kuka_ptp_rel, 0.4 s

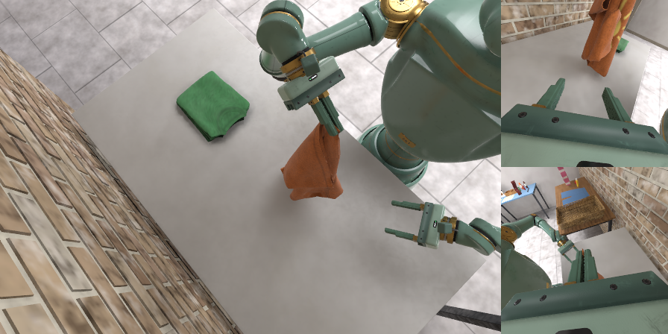R joints 83 23 -14 96 144 -128 -144, 458 -110 1368, 12 86 -50, 99 -14 0, 3. L joints 32 70 -55 135 68 -24 2, 378 124 1003, 42 -80 -44, -88 -47 0, 71. Torso joints 364. Base. Camera 729 3 1979, -16 -26 -95, -74 67 -6

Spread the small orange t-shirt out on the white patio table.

R: GRIP(5.0)
L: PTP_REL {A1 0.02, A2 -0.10, A3 -0.06, A4 -0.12, A5 0.02, A6 0.01, A7 -0.10}
